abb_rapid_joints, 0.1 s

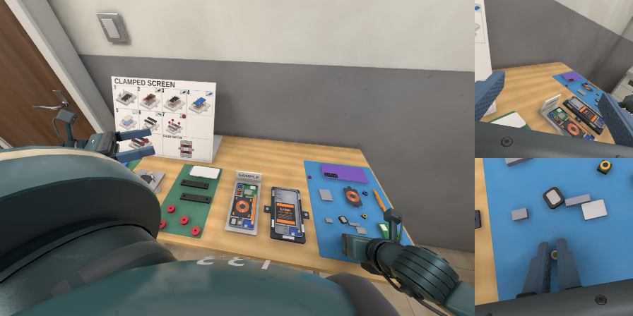R joints 45 48 -74 124 -151 69 54, 427 -118 22, 51 23 -83, 40 -92 0, 9. L joints -39 20 74 125 126 -73 132, 258 431 250, 87 -49 -7, -48 -86 17, 110. Torso joints 432. Base. Camera 98 45 513, 61 40 -68, 55 -84 0
T_ROB_R: MoveAbsJ [45.0,47.7,-74.0,124.2,-151.3,68.7,53.6], vmax, fine, tool0;
T_ROB_R: g_MoveTo 9.2;
T_ROB_L: MoveAbsJ [-39.0,20.4,73.6,124.8,126.1,-72.6,131.6], vmax, fine, tool0;
T_ROB_L: g_MoveTo 110.0;
Set_torso [431.6];
Set_base [0.0,0.0,0.0];

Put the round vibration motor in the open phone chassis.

T_ROB_R: MoveAbsJ [46.8,47.1,-73.0,126.4,-149.2,72.0,54.1], vmax, fine, tool0;
T_ROB_R: g_MoveTo 8.1;
Set_base [0.0,-0.1,0.0];
